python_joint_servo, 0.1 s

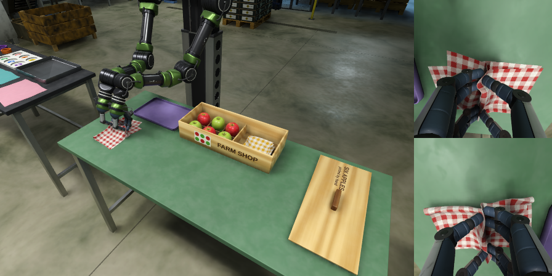R joints -18 27 77 -11 -68 -162, 667 -52 36, -3 0 -100, -100 -1 3, 0, tips 0 -7 142, 12 9 145, -12 8 145. L joints -20 28 76 -14 -68 -159, 665 37 37, -3 0 -100, 100 1 -3, 0, tips 0 6 141, 12 -7 144, -12 -7 144. Torso joints 638. Base. Camera 1263 894 772, -65 -41 -64, -53 85 0
right.servo_j([-0.313, 0.474, 1.352, -0.198, -1.182, -2.828])
right.gripper.move(0.000)
right.move_thumb(0.000, -0.007, 0.142)
right.move_index(0.012, 0.009, 0.145)
right.move_middle(-0.012, 0.008, 0.145)
left.servo_j([-0.344, 0.485, 1.335, -0.239, -1.189, -2.770])
left.gripper.move(0.000)
left.move_thumb(0.000, 0.006, 0.141)
left.move_index(0.012, -0.007, 0.144)
left.move_middle(-0.012, -0.007, 0.144)
torso.move(0.638)
base.move(0.000, 0.000, 0.000)

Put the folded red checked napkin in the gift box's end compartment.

right.servo_j([-0.314, 0.476, 1.389, -0.198, -1.214, -2.835])
right.move_thumb(0.000, 0.009, 0.134)
right.move_index(0.012, -0.005, 0.139)
right.move_middle(-0.012, -0.005, 0.139)
left.servo_j([-0.344, 0.486, 1.373, -0.239, -1.221, -2.780])
left.move_thumb(0.000, -0.007, 0.134)
left.move_index(0.012, 0.005, 0.139)
left.move_middle(-0.012, 0.005, 0.139)
